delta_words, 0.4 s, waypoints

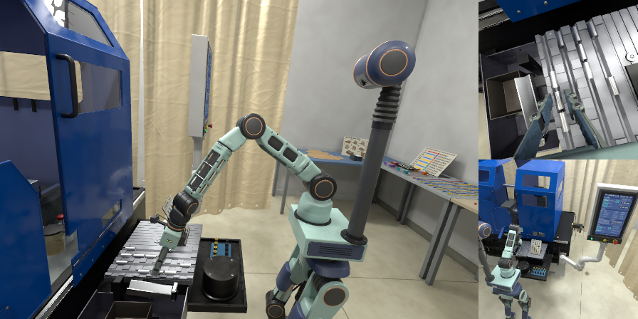R -244 640 742, -34 94 -3, -5 1 100, 30. Base. Camera 1514, 2 26 96, 100 -9 0

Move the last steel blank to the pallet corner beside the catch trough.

R down 4 near 2 tipaway 0 close 30 B500500500
